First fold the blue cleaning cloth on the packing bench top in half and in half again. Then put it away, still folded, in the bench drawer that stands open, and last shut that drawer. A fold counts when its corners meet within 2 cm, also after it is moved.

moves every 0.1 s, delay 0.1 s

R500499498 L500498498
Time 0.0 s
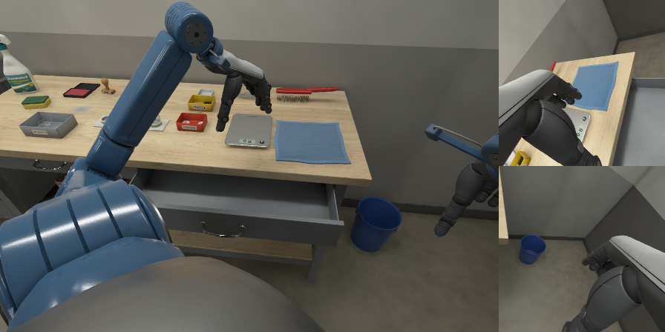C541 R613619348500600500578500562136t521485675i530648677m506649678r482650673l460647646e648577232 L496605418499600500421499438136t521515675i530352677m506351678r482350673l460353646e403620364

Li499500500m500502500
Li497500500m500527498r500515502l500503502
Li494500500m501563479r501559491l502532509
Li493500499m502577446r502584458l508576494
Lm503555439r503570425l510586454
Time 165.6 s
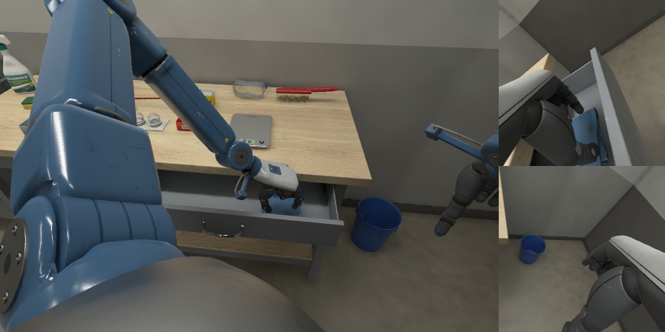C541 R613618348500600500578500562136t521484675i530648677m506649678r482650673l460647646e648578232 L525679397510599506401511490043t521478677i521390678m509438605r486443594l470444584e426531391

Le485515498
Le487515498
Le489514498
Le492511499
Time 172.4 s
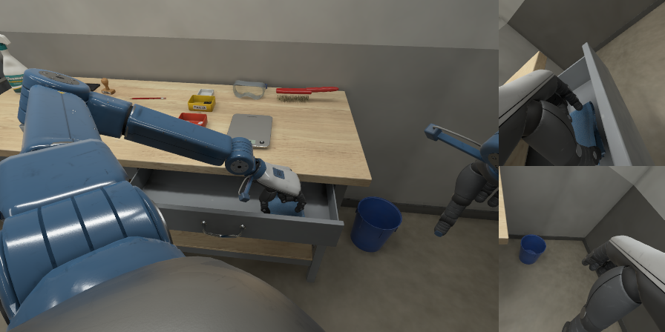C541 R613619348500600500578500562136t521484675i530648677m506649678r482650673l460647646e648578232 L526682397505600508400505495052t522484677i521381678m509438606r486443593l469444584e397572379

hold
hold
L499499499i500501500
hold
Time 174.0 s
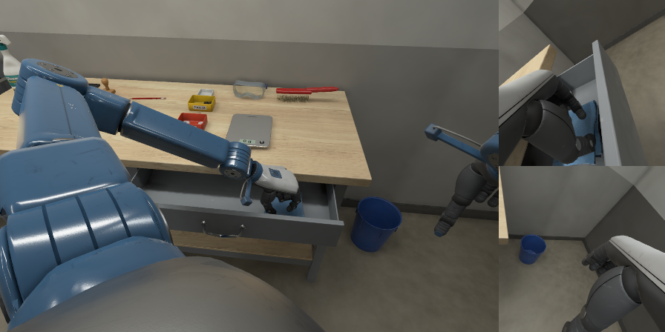C541 R613619348500600500578500562136t521484675i530648677m506649678r482650673l460647646e648578232 L526683397508599507402509482024t522465676i522402678m509438605r486443593l470444584e397568380

Lt500497499i500504499
Lt500500499i500501500
Lt500505501i499495501l501500500
Lt500506501i499494501
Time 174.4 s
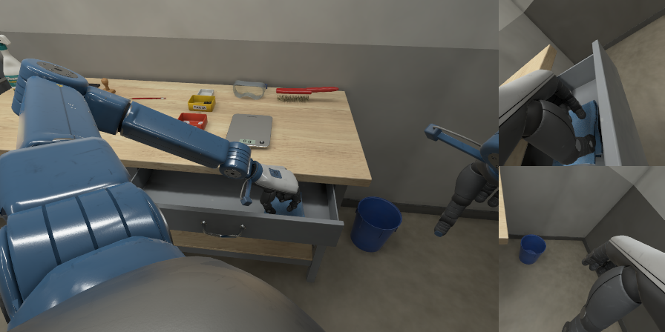C541 R613619348500600500578500562136t521484675i530648677m506649678r482650673l460647646e648578232 L526683397508599507402509482023t521465676i522403678m509438605r486443594l470444584e397568380

hold
hold
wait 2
L499502498
L499508498
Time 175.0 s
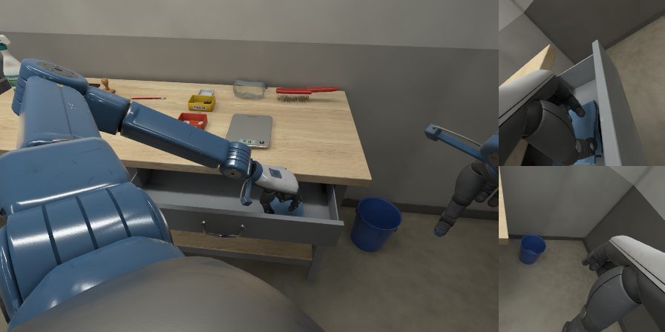C541 R613619348500600500578500562136t521484675i530648677m506649678r482650673l460647646e648578232 L526683397508599507402509482028t521468677i521399678m509438605r486443594l470444584e397568379

L498512498
L498513498
L499513498
L499513499
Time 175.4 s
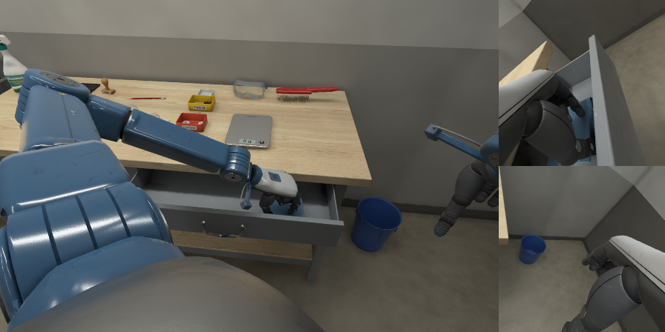C541 R613619348500600500578500562136t521484675i530648677m506649678r482650673l460647646e648578232 L525688397508599506402509482028t521468677i521399678m509438605r486443594l470444584e396573378

L500508499
hold
hold
hold
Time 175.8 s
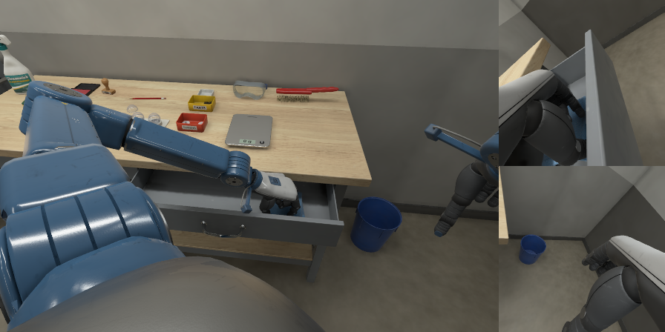C541 R613619348500600500578500562136t521484675i530648677m506649678r482650673l460647646e648578232 L526691397508599507402509482028t521468676i522400678m509438605r486443594l470444584e396578378

L500502498500501501500t500502500i499497499
L501501498500504501500t500501500
L502501497500505501500t501505501i500493500
L503501497500505501500t501504501
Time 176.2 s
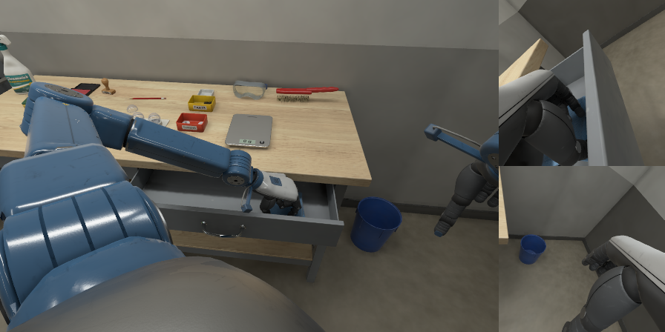C541 R613619348500600500578500562136t521484675i530648677m506649678r482650673l460647646e648578232 L526691397507600507401508485029t521469676i521399677m509438605r486443594l470444584e397579378

L503501497500504501500t501508501i500490501
L503501497500504501500t501505500i500493501
L502501497500504501500t500509500i499489501
L502501497499504500500t500506500i499493501
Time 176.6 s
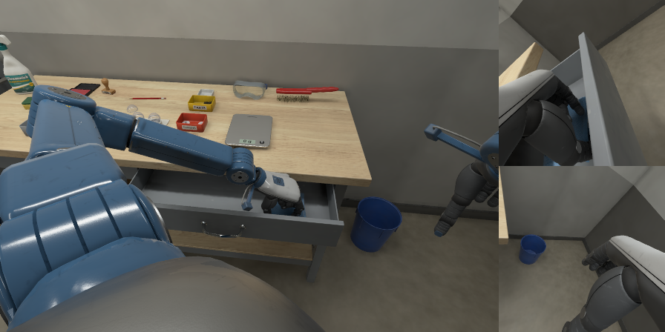C541 R613619348500600500578500562136t521484675i530648677m506649678r482650673l460647646e648578232 L528691397506600506401506491036t522473677i522394678m509438605r486443594l470444584e398580378

L502501497499504500500t500509500i500489500
L503500497500503501500t500501500i500494500
Lt500502500i501492500
Lt500502500i501492500
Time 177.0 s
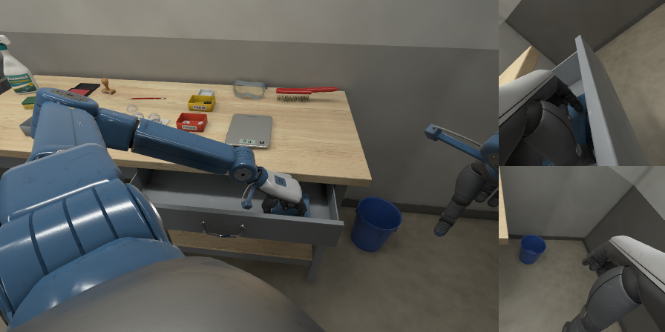C541 R613619348500600500578500562136t521484675i530648677m506649678r482650673l460647646e648578232 L529691396506600506400506496048t522480677i521384678m508438605r486443594l470444584e398582378

hold
L499499498t499503500
L499493499t500503500i500497500
L499486499t500504500i500496500
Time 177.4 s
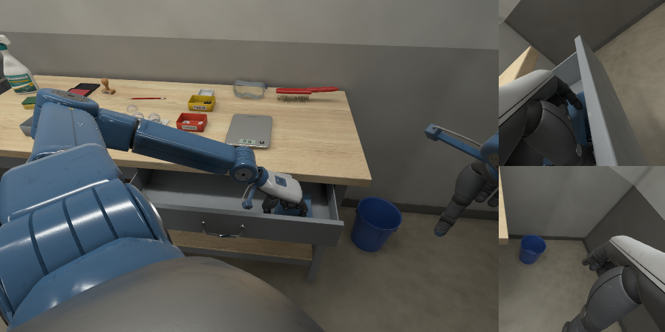C541 R613619348500600500578500562136t521484675i530648677m506649678r482650673l460647646e648578232 L529691396506600506400506496054t521484677i522377678m508438605r486443594l470444584e398581379

L500480499
L500477498i500501500
L502476499t500501500i500504500
L503476500i500505500
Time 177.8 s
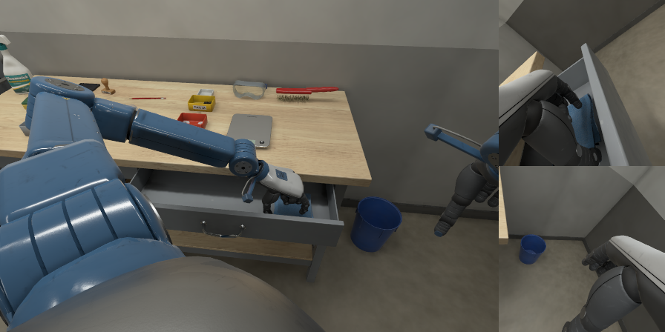C541 R613619348500600500578500562136t521484675i530648677m506649678r482650673l460647646e648578232 L529684396505600506400505496058t521486677i522376678m508438605r486443594l470444584e398576379

L503484500
hold
hold
hold
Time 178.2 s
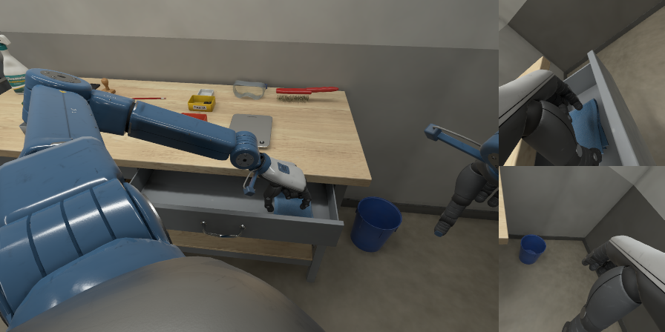C541 R613619348500600500578500562136t521484675i530648677m506649678r482650673l460647646e648578232 L530679397505600506400505496056t521487677i522380678m508438605r486443594l470444584e398572380

hold
L501502498500498498500t500498500i500504500
L503506497499496497500t500494500i500507500
L504509497499494496500t500491500i500510500
L504508497500494496500t500489500i500511500
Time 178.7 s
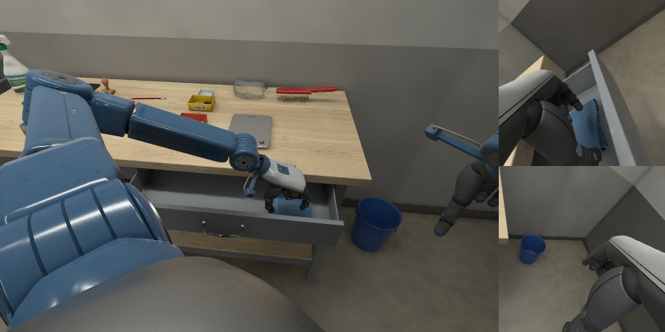C541 R613619348500600500578500562136t521484675i530648677m506649678r482650673l460647646e648578232 L530680396507600505401507493053t522485677i522383678m508438605r486443594l470444584e398573380

L502505497500496497500t500490500i500511500
Lt500490500i500511500
Lt500490500i500510500
Lt500490500i500505500
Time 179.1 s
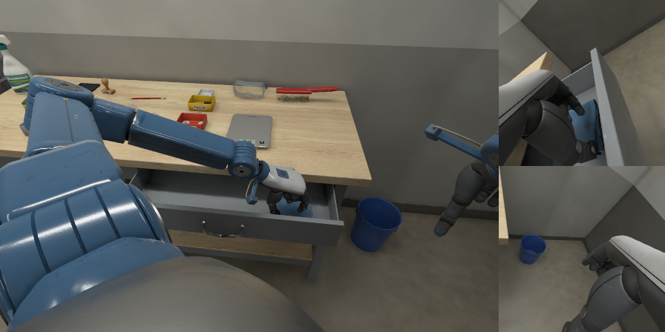C541 R613619348500600500578500562136t521484675i530648677m506649678r482650673l460647646e648578232 L532683396511599505401511487033t522472677i522397678m509438605r486443594l470444584e398576379

Lt500496500i500505500
Lt500496500i500505500
Lt500496500i499505500
Lt500491498i500507498m500500499r500500499l500500499
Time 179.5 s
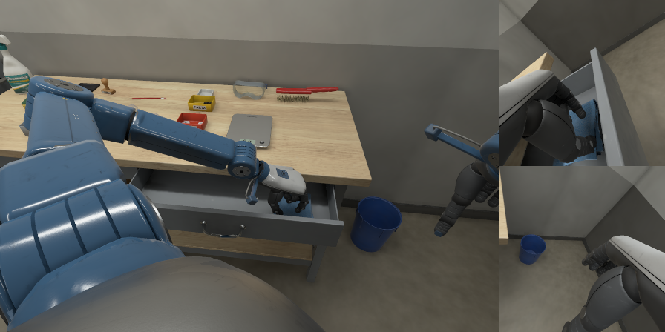C541 R613619348500600500578500562136t521484675i530648677m506649678r482650673l460647646e648578232 L532683396511599505401511487021t521464677i522404678m509438605r486443594l470444584e398576379

Lt500499500i500501500m500500501r500500501l500500501
Lt500499500i500501500m500500501r500500501l500500501
Lt500502500i499499500
Lt500503500i499498500
Lt500504500i499497500r500500499
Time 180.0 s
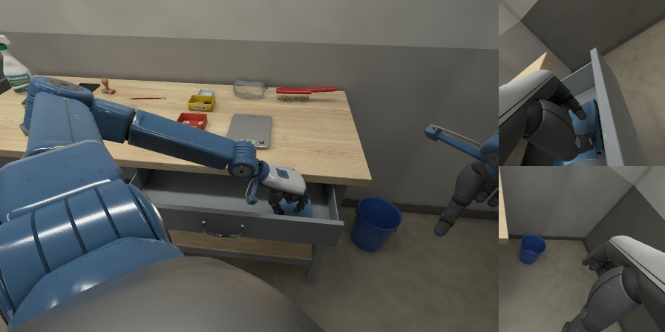C541 R613619348500600500578500562136t521484675i530648677m506649678r482650673l460647646e648578232 L532683396511599505401511487015t521459676i522407678m509439605r486443594l470444585e398576379

hold
Lt500502500i500498500
hold
L500504498
L500510498
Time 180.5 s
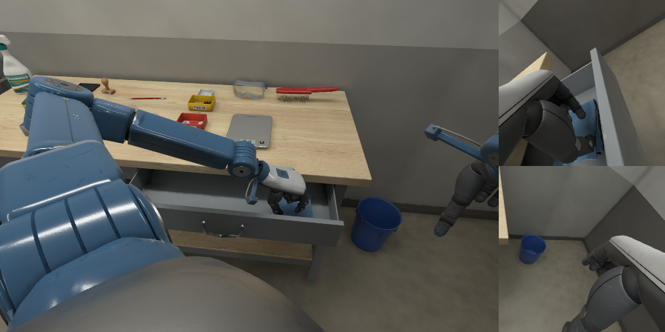C541 R613619348500600500578500562136t521484675i530648677m506649678r482650673l460647646e648578232 L532683396511599505401511487021t521463676i522404678m509438606r486443594l470444585e398576379

L499513498
L499513499
L500513499
L500512499
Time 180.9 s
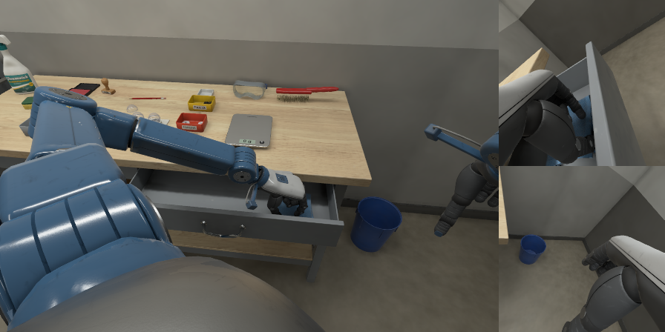C541 R613619348500600500578500562136t521484675i530648677m506649678r482650673l460647646e648578232 L532689396510599505401511487021t521463676i522404678m509438606r486443594l470444585e398581378

L500506499
L499503498t500503500i499497500
L501503498500502501500t500504501i499496501
L502503498500504501500t501505501i499496501
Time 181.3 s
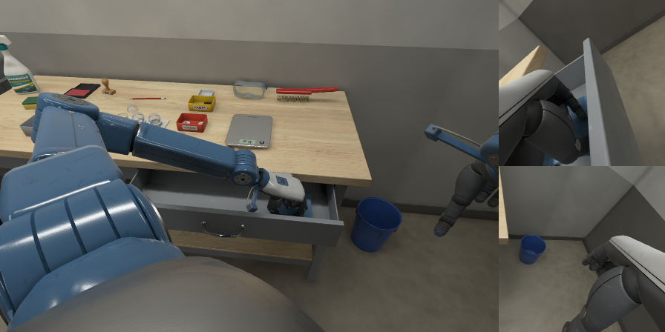C541 R613619348500600500578500562136t521484675i530648677m506649678r482650673l460647646e648578233 L532691396510599505401510488021t521463676i522403678m509438606r486443594l470444585e399584378

L503503498500504501500t501509501i499493500
L503503498500504500500t501506501i499496500
L503503497500504500500t501509501i500492500
L503503497500504500500t501507501
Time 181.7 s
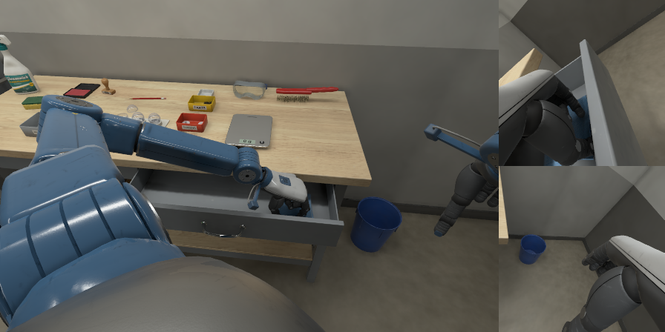C541 R613619348500600500578500562136t521484675i530648677m506649678r482650673l460647646e648578233 L534690396508600505401508494029t521469677i521399678m509438606r486443594l470444585e400586379

L503503497499503501500t501509500i500491500
L503503497499503500500t501507500i499495500
L503503498500503500500t501510500i499493500
L502503497500503500500t501509501i499494500
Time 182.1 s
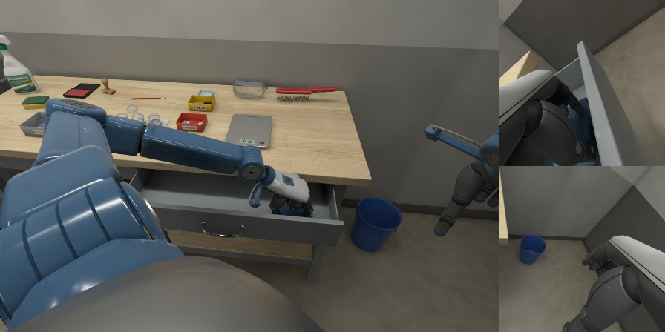C541 R613619348500600500578500562136t521484675i530648677m506649678r482650673l460647646e648578233 L535691395507600504400507498037t521474676i521393678m509438606r486443594l470444585e401588379

L502503497500503500500t501512501i500490500
L502503497t501510501i500493500
L502503498t501512500i501492500
L501502498
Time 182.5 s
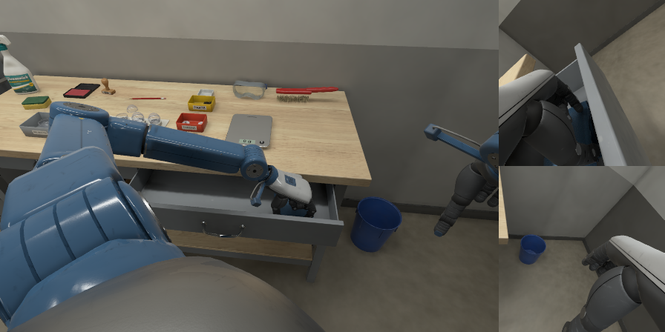C541 R613619348500600500578500562136t521484675i530648677m506649678r482650673l460647646e648578233 L536691395506600504400506501047t521480677i521385678m509438606r486443594l470444585e402589379

L501496498t501514499i501492499
L500488498i500494500
L499480499i500493500
L497477499500501500500t499497501i500501501
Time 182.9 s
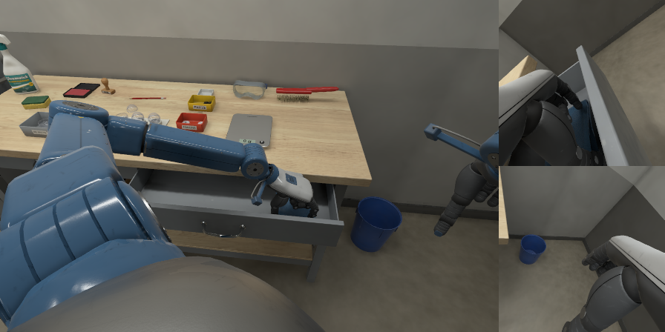C541 R613619348500600500578500562136t521484675i530648677m506649678r482650673l460647646e648578232 L537688395507600504400507501064t522493676i522377678m509438606r486443594l470444585e402589379

L493474503t499487501i500511501m500500498r500500499l501500498
L490474507t500476499i501524499m500500496r500500496l501500496
L491482506t499500500i500499500m500499500r500500501l501500500
Lt499500500i500502500m500500502r500500502l500500501
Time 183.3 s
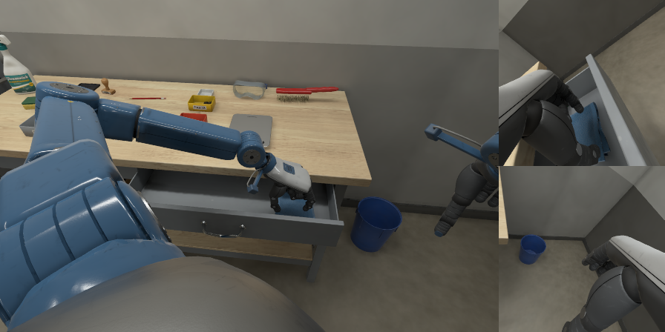C541 R613619348500600500578500562136t521484675i530648677m506649678r482650673l460647646e648578232 L533678397507600504400507502040t522477676i522392678m509438603r486443591l470444582e400576380

Lt499506500i499492500l500500502
Lt500503500i499496500
Li500494500
hold
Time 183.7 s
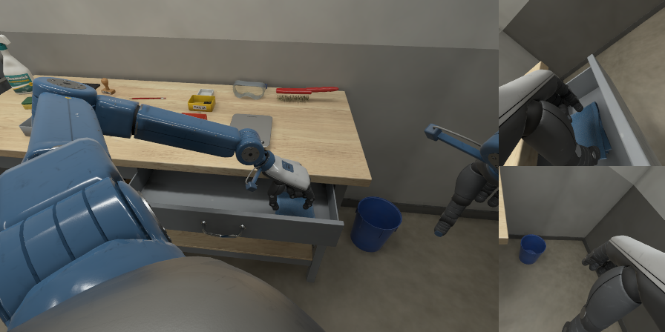C541 R613619348500600500578500562136t521484675i530648677m506649678r482650673l460647646e648578232 L533678397506600503400506502052t521484677i521383678m509438606r486443594l470444584e400576380

hold
L499504499503502500500t500503500i500498500
L498511500506504501500t500505500i500496500
L497515501507506501500t500504500
L497514501507506501500
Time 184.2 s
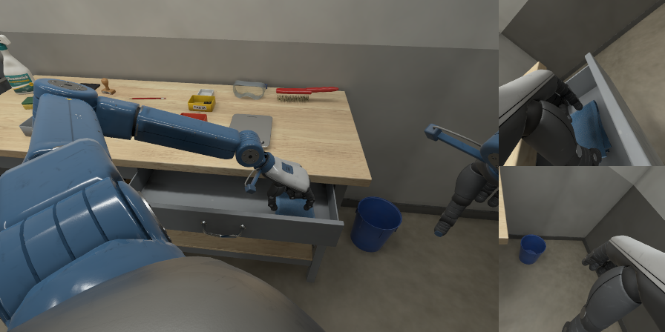C541 R613619348500600500578500562136t521484675i530648677m506649678r482650673l460647646e648578232 L533680397506600507400506505058t521488677i521379678m509438606r486443594l470444584e400578380

L498513500506505501500
L498512499504503500500
L499511499502501500500
L499510499
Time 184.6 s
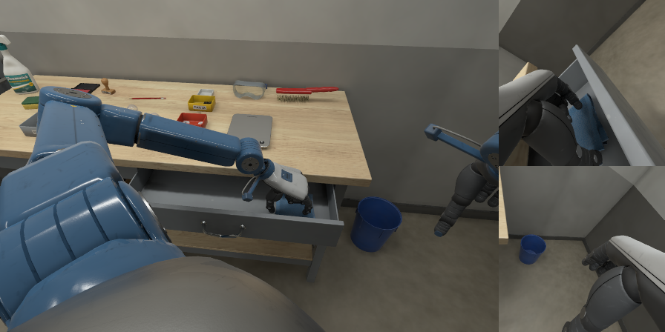C541 R613619348500600500578500562136t521484675i530648677m506649678r482650673l460647646e648578232 L532687399506599514401504512061t521490677i522377678m509438606r486443594l470444584e400582380

L500509499
L500507499
L500504498
hold
